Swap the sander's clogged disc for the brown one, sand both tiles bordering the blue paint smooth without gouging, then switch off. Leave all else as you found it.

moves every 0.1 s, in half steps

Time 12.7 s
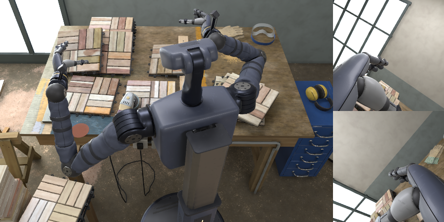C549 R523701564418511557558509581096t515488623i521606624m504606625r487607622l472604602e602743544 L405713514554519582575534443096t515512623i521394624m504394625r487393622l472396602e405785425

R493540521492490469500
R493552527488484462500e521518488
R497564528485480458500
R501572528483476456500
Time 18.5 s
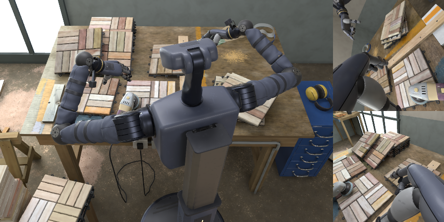C549 R547754579441574467451500587071t515488623i515604624m506544575r490540566l479539560e637747517 L441763526499593536401504488096t515512623i521394624m504394625r487393622l472396602e394766451

L505524493505546523500e494482513
L505520495504542519500e495482511
L503516494504536515500e497486510
L501514494503528510500e497490506
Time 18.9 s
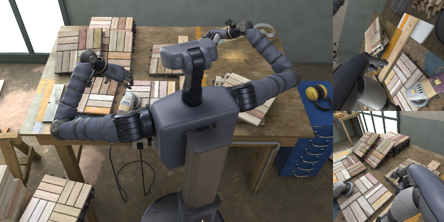C549 R547754579441574467451500587071t515488623i515604624m506544575r490540566l479539560e637747517 L442767524498592540402491518096t515512623i521394624m504394625r487393622l472396602e393762454

L501510494501520506500e498492504
L500504496502512504500e498494502
L500502498
L500500500500502500500
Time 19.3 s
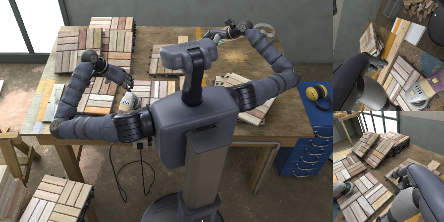C549 R547754579441574467451500587071t515488623i515604624m506544575r490540566l479539560e637747517 L442768524499592540404488526096t515512623i521394624m504394625r487393622l472396602e393761454

hold
hold
L502522502t500497501i500502501m500501500r500503500l500502501
L503544506t500487503i500506502m500504500
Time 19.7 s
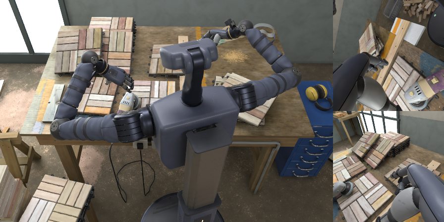C549 R547754579441574467451500587071t515488623i515604624m506544575r490540566l479539560e637747517 L442772524499592540404488526096t515511623i521395625m504394625r488395622l472397603e393762454

L503566510t500495501i500503501m500502500r500502500
L503580512t500501500i500501500
L505586513i500498499
L505586513
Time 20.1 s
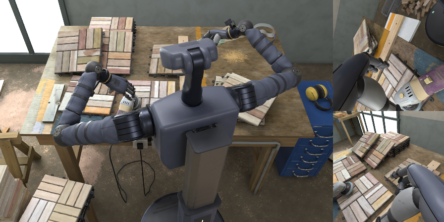C549 R547754579441574467451500587071t515488623i515604624m506544575r490540566l479539560e637747517 L443789527500592540404488526096t515509624i521401626m504396625r488396622l472398603e395768450

L505588513i500496499
L504586515
L505584513
L505578511
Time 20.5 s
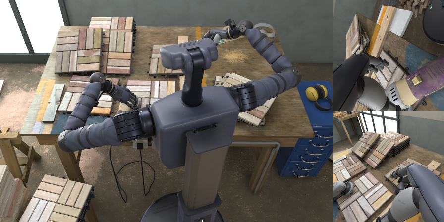C549 R547754579441574467451500587071t515488623i515604624m506544575r490540566l479539560e637747517 L444808530500592540404488526096t515510624i521397625m504396625r488396622l472398603e399775448

L505558509
L501536506
L500518502
L500506500500502500500
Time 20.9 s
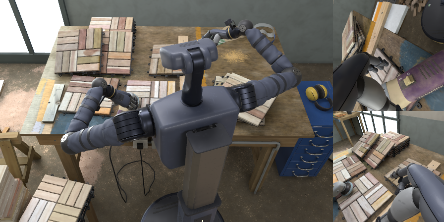C549 R547754579441574467451500587071t515488623i515604624m506544575r490540566l479539560e637747517 L444816531500592540404488526096t515510624i521397625m504396625r488396622l472398603e401778448

hold
hold
L501518508t500499501r500501500l500501501
L502536516502498500500i500501500m500502500
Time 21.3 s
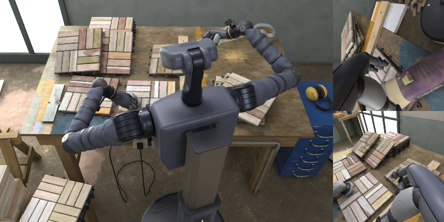C549 R547754579441574467451500587071t515488623i515604624m506544575r490540566l479539560e637747517 L445818532500592540404488527096t515510624i521397625m504396625r488396622l472398603e402779448

L501550522
L499554524r500501500
L499554524500500502500
L499550522
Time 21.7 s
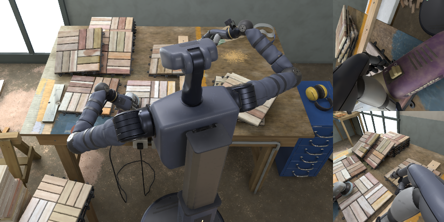C549 R547754579442574467451500587071t515488623i515604624m506544575r490540566l479539560e637747517 L444830538499591541404487526096t516510623i521398625m504398625r488397622l472399604e406783451

L500536516
L503524508
L502512504
Li500506500m500505500r500505500
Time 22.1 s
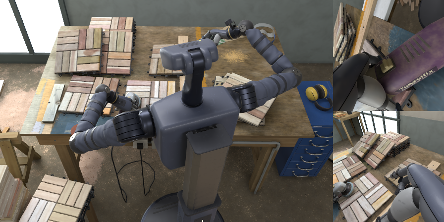C549 R547754578441574467451500587071t515488623i515604624m506544575r490540566l479539560e637747517 L444833539499591541404487526096t516510623i521398625m504398625r488397622l471398604e408784453

Ll501500500
L502510504i500506500m500505500r500505500
Li500505500m500505500r500505500
Li500506500m500505500r500505500
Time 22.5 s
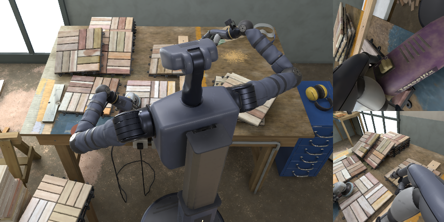C549 R547754579441574467451500587071t515488623i515604624m506544575r490540566l479539560e637747517 L445834539499591541404487526088t515509624i521406625m504405625r488404622l472397603e408785453

Li500506500m500505500r500505500
Li500506500m500505500r500505500
Li500506500m500505500r500505500
Li500506500m500505500r500505500
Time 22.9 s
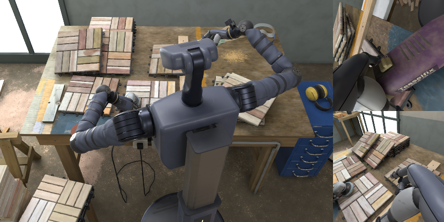C549 R547754579441574467451500587071t515488623i515604624m506544575r490540566l479539560e637747517 L445834539499591541404487526081t515509624i521414625m504411625r488411621l472397603e408785453

R498500502 Li500506500m500505500r500505500
L498500500i500506500m500505500r500505500
Li500505500m500505500r500505500
R500500500 Li500505500m500505500r500505500
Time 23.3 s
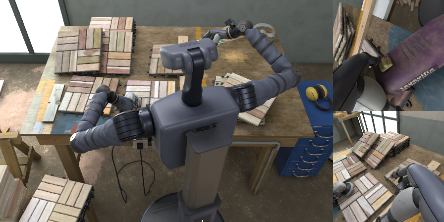C549 R546754579441574467451500587071t515488623i515604624m506544575r490540566l479539560e637747518 L445834539499591541404487526075t515509624i521421625m504417625r488417621l472398603e408785453

L500502502i500505500m500505500r500505500
Li500505500m500505500r500505500
Li500499500m500505500r500505500
Lm500505500r500505500
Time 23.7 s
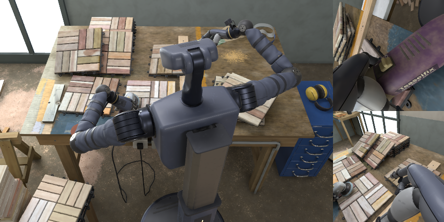C549 R546754579441574467451500587071t515488623i515604624m506544575r490540566l479539560e637747518 L445834540499591541404487526070t515509624i521424625m504423625r488423622l472398603e408785453

Lm500505500r500505500
Lm500505500r500505500
Lm500505500r500505500
Lm500505500r500505500
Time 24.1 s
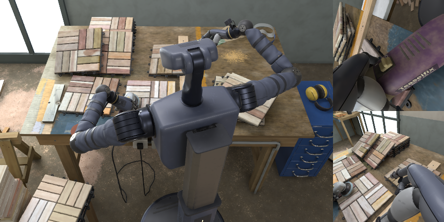C549 R546754579441574467451500587071t515488623i515604624m506544575r490540566l479539560e637747518 L445834540499591541404487526068t515509624i521422625m504429625r488428622l472398603e408785453

R500500500 Lm500505500r499500500
L500500500m500505500r500499500
Lm500505500
Lt500496501m499500500r500501500
Lt500482503i500507500m500503499r500502499
